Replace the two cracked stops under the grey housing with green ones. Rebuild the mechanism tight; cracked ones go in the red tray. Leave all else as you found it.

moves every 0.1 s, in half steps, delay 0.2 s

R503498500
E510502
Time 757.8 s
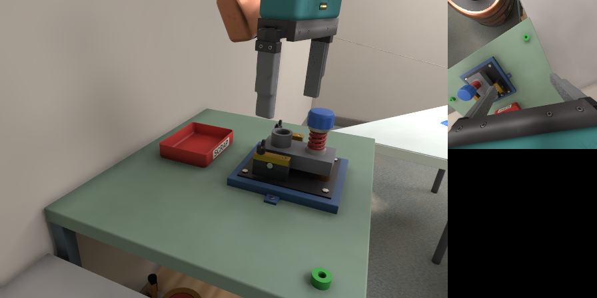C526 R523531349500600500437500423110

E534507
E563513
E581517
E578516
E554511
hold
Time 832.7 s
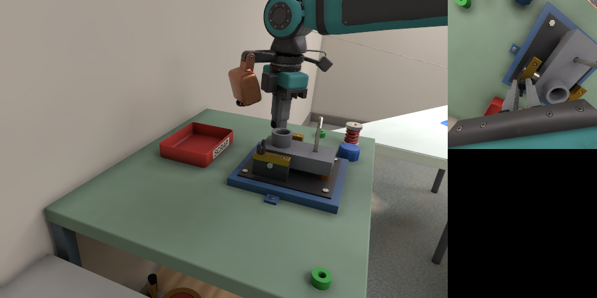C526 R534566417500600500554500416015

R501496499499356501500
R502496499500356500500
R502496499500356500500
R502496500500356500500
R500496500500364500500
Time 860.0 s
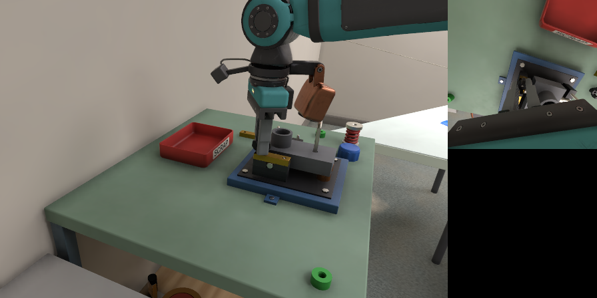C526 R521567389500600500478500598015

R501496498500356500500
R501496499500356500500
R502496499500356500500
R502496499500356500500
R502496498500356500500
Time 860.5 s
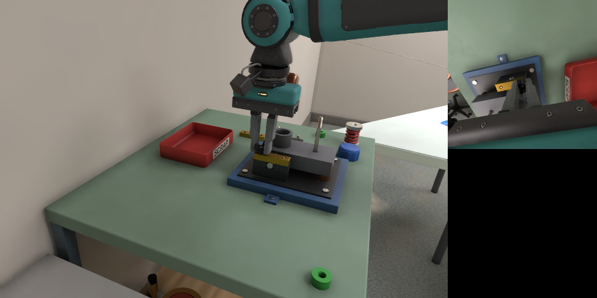C526 R521566389500600500405500530015

R502496498500356500500
R502496498500356500500
R501496498500356500500
R501496498500356500500
R501496499500356500500
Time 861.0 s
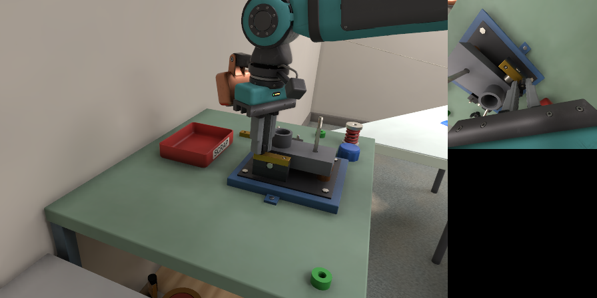C526 R521566389500600500426500433015

R502496499500356500500
R501496497500356500500
R502496498500356500500
R502496498500356500500
R503496499500356500500
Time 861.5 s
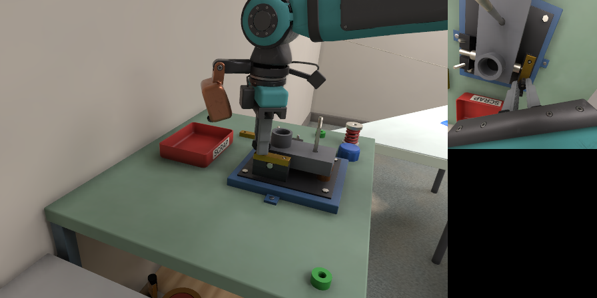C526 R521566389500600500521500402015

R501496498500356500500
R501496499500356500500
R502496499500356500500
R502496499500356500500
R502496500500356500500
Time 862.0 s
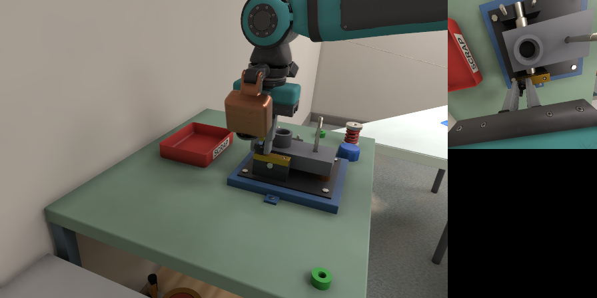C526 R521566389500600500595500470015

R502496498500356500500
R502496498500364500500
R501496498500404500500
R501496498500448500500
hold
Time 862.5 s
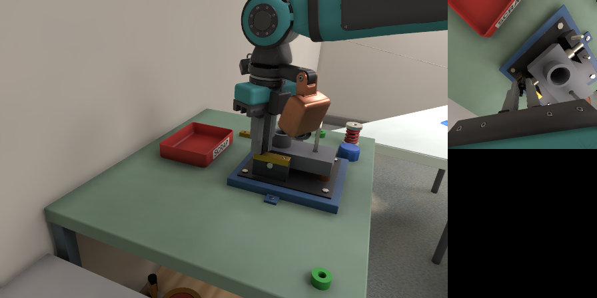C526 R521566389500600500571500570015

hold
hold
R502496499500500500529
hold
hold
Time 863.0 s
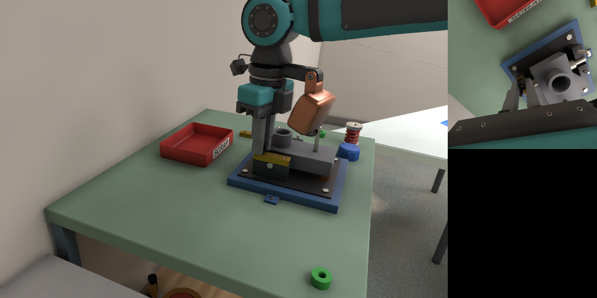C526 R521566389500600500565500576015

hold
R503498500500510500500
R503498500500548500500
R503498500500592500500
R501498499500626500500
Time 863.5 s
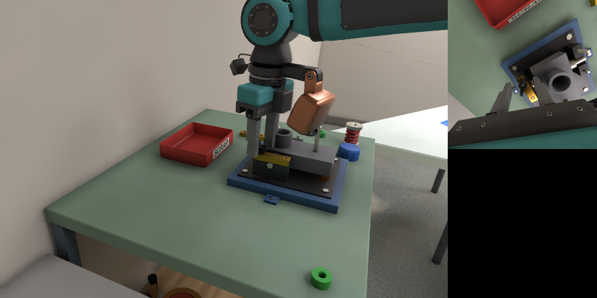C526 R521566389500600500570500571044

R501498498499640502500
R503498499499644502500
R502498500500644502500
R502498500500644500500
R502496500500644500500
